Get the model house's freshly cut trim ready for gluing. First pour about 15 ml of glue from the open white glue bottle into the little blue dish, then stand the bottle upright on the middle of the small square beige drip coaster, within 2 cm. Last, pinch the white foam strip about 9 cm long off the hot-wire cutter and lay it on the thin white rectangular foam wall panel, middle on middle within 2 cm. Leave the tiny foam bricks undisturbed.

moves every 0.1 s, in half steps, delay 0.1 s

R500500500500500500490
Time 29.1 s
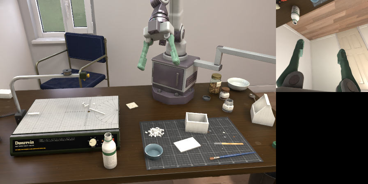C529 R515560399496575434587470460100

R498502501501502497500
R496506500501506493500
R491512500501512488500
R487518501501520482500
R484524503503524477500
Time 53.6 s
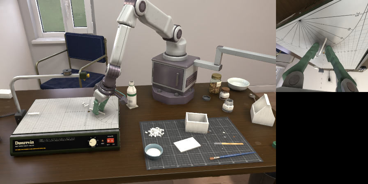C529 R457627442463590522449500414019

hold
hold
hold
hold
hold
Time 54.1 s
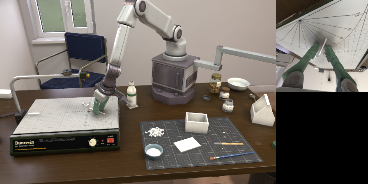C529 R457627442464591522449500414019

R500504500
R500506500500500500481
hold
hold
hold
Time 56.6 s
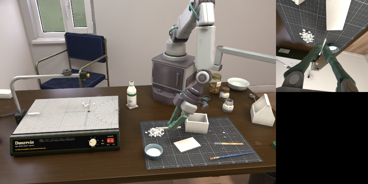C529 R537628412458590495512501401002

R572542485499482498500
R549550492499488498500
R525548498
R509540500500498500500
R502524499500498500500
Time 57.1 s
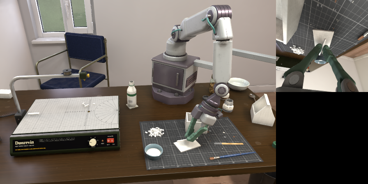C529 R549640410458590491522500402002

hold
hold
hold
hold
hold
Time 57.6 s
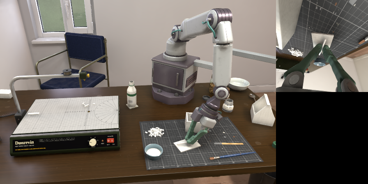C529 R549641410459591491522500403002

R498504501
R500510500
R500512500
R500512500
R500512500
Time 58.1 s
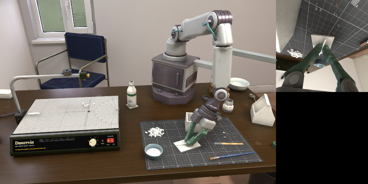C529 R549643410458590491522500403002

R500500500
hold
hold
hold
hold
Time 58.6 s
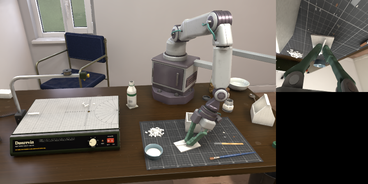C529 R549643410459591491522500403002

hold
R500498500
R500496500500500500513
R500496500
hold
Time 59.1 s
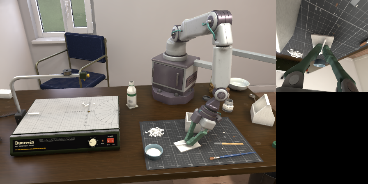C529 R549642410459591491522500403016

hold
R500498500
R500488500
R503474501500500500540
R510458502500500500540
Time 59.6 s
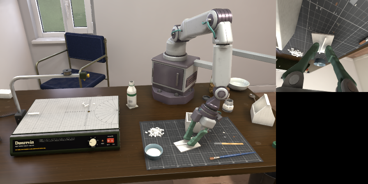C529 R549638410459591491522500403022

R515446504500500500540
R519438504500500500531
R522436506
R519450504
R514466502
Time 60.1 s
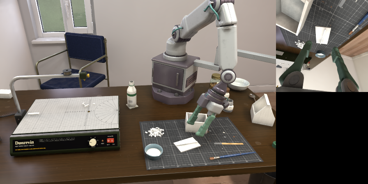C529 R554624411459591490523500403060

R507484501
hold
R500500500
hold
hold
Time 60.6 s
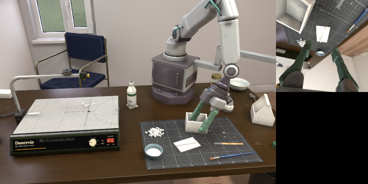C529 R555622411459591491522500403060

hold
hold
hold
hold
hold
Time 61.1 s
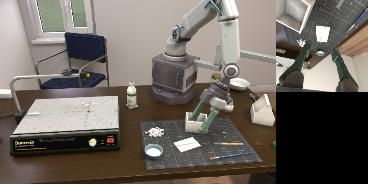C529 R555622411459591491522500403060

hold
hold
hold
hold
hold
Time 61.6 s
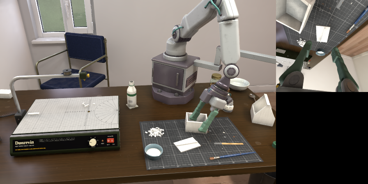C529 R555622411459591491522500403060

hold
hold
hold
hold
hold
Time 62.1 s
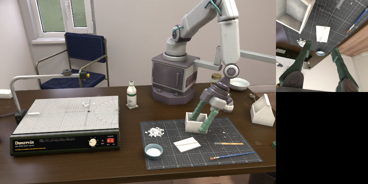C529 R555622411459591491522500403060

done
